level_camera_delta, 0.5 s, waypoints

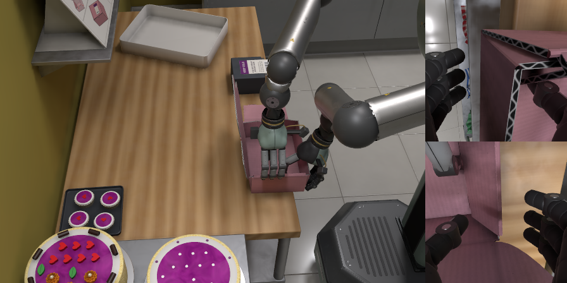R 142 1059 910, 0 99 -14, 6 -14 -99, 60, tips 0 -40 145, 23 38 147, 0 38 147, -23 38 147. L 231 1171 954, -37 92 -12, -93 -38 -2, 66, tips 0 43 145, 23 -41 147, 0 -41 147, -23 -41 146. Base. Camera 1992, -1 73 69, 100 2 0

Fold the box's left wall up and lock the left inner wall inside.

R494548504501501500501t500500500i500500500m500500500r500500500 L502504498499500497486t500493500i500499500m500499500r500501500 B500500500
